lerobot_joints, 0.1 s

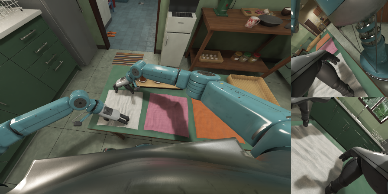R joints 68 4 -82 63 77 -47 -25, 501 94 815, 0 0 -100, 22 98 0, 95, tips 15 -8 124, 21 102 125, 4 102 125. L joints 41 52 -64 119 80 -61 -51, 310 136 814, 0 0 -100, 22 98 0, 96, tips 15 9 124, 21 -102 125, 4 -102 125. Torso joints 309. Base. Camera 135 -7 1348, 51 -5 -86, -10 -100 0
{"right_j1.pos": 68.2, "right_j2.pos": 3.8, "right_j3.pos": -82.4, "right_j4.pos": 62.7, "right_j5.pos": 76.7, "right_j6.pos": -47.1, "right_j7.pos": -25.0, "right_grip.pos": 99, "right_thumb_x.pos": 15.0, "right_thumb_y.pos": -8.3, "right_thumb_z.pos": 124.0, "right_index_x.pos": 21.1, "right_index_y.pos": 102.2, "right_index_z.pos": 125.4, "right_middle_x.pos": 4.0, "right_middle_y.pos": 102.2, "right_middle_z.pos": 125.0, "left_j1.pos": 41.0, "left_j2.pos": 52.2, "left_j3.pos": -64.3, "left_j4.pos": 118.8, "left_j5.pos": 79.7, "left_j6.pos": -60.6, "left_j7.pos": -50.7, "left_grip.pos": 100, "left_thumb_x.pos": 15.3, "left_thumb_y.pos": 8.7, "left_thumb_z.pos": 124.0, "left_index_x.pos": 21.0, "left_index_y.pos": -102.0, "left_index_z.pos": 125.4, "left_middle_x.pos": 3.7, "left_middle_y.pos": -101.8, "left_middle_z.pos": 125.4, "t1.pos": 308.8, "forward.pos": 0.0, "left.pos": 0.0, "turn_left.pos": 0.0}

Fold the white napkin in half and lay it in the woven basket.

{"right_j1.pos": 68.0, "right_j2.pos": 3.7, "right_j3.pos": -82.4, "right_j4.pos": 62.4, "right_j5.pos": 76.7, "right_j6.pos": -47.0, "right_j7.pos": -25.2, "right_grip.pos": 100, "right_thumb_x.pos": 15.6, "right_thumb_y.pos": -8.9, "right_thumb_z.pos": 124.0, "right_index_x.pos": 21.8, "right_index_y.pos": 102.8, "right_index_z.pos": 125.5, "right_middle_x.pos": 4.1, "right_middle_y.pos": 102.3, "right_middle_z.pos": 125.0, "left_j1.pos": 40.9, "left_j2.pos": 52.1, "left_j3.pos": -64.4, "left_j4.pos": 118.6, "left_j5.pos": 79.6, "left_j6.pos": -60.5, "left_j7.pos": -50.9, "left_grip.pos": 100, "left_thumb_x.pos": 15.4, "left_thumb_y.pos": 8.7, "left_thumb_z.pos": 124.0, "left_index_x.pos": 21.0, "left_index_y.pos": -102.1, "left_index_z.pos": 125.3, "left_middle_x.pos": 3.6, "left_middle_y.pos": -102.4, "left_middle_z.pos": 125.8, "t1.pos": 308.8, "forward.pos": 0.0, "left.pos": -0.1, "turn_left.pos": 0.0}
